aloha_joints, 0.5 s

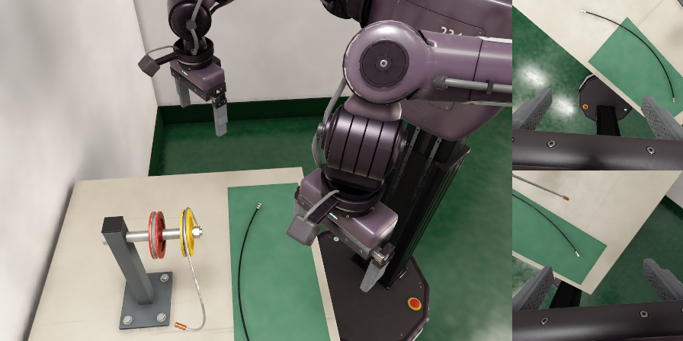R joints -25 140 28 116 -61 36 150, 437 -267 302, 0 0 -100, 0 -100 0, 110. L joints 125 27 -112 94 -84 31 153, 497 123 329, 0 0 -100, 0 -100 0, 110. Torso joints 816. Camera 767 267 804, -45 -51 -73, -75 66 0
[2.188, 0.466, -1.948, 1.641, -1.460, 0.535, 2.670, 1.00, -0.432, 2.445, 0.493, 2.033, -1.062, 0.620, 2.612, 1.00, 0.816]

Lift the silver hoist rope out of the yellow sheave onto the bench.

[2.191, 0.467, -1.948, 1.642, -1.461, 0.537, 2.670, 1.00, -0.427, 2.445, 0.495, 2.033, -1.068, 0.625, 2.610, 1.00, 0.763]
